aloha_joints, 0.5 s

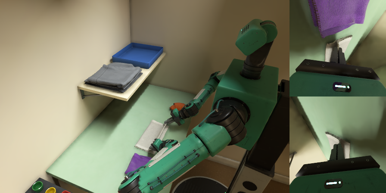R joints 37 48 -91 124 -12 -56 -3, 451 -112 39, 69 33 -64, -65 -10 -75, 2. L joints 48 49 -107 127 -17 -68 22, 423 141 36, 72 -22 -66, 69 12 71, 3. Torso joints 728. Base. Camera 63 836 953, 43 -71 -56, -85 -53 2
[0.830, 0.848, -1.872, 2.223, -0.290, -1.185, 0.382, 0.02, 0.648, 0.842, -1.581, 2.161, -0.214, -0.986, -0.047, 0.02, 0.728, 0.000, 0.000, 0.000]

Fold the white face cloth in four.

[0.822, 0.841, -1.872, 2.219, -0.300, -1.202, 0.383, 0.01, 0.642, 0.841, -1.581, 2.157, -0.224, -0.984, -0.043, 0.00, 0.728, 0.000, 0.000, 0.000]
